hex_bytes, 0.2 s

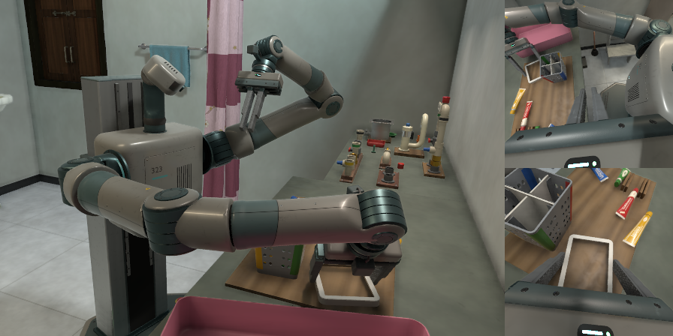R 208 452 701, 1 80 59, 100 0 -1, 117. L -7 215 1063, -22 80 -56, -93 0 36, 14. Base. Camera 486, 1 30 95, 100 -4 0

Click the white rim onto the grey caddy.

92D7F86748008008002A1800800800800800800E33800800800
